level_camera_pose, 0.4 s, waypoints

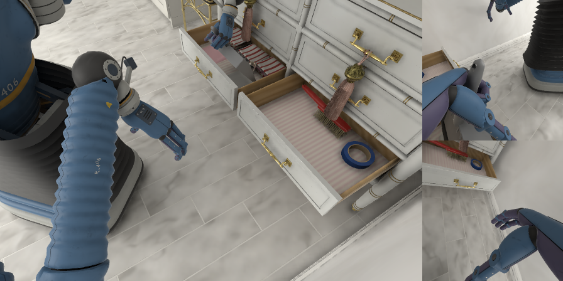R -162 523 372, -17 98 13, 92 20 -34, 116, tips 15 -27 139, 23 111 142, 6 111 142, -11 112 137. L -32 623 911, -59 81 -8, -20 -6 98, 45, tips 11 29 137, 19 -33 67, 5 -30 68, -3 -14 70. Camera 1108, -3 82 57, 100 3 0
R460631343483598513592520466116t500500500i500500500m500500500r500500500 L492656478441581492480494598045t500500500i500500500m500500500r500500500

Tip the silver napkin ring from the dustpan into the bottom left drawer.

R460631343483598514592520466116 L492656478442581493480494598049t500499501i500497498m500495498r501502498
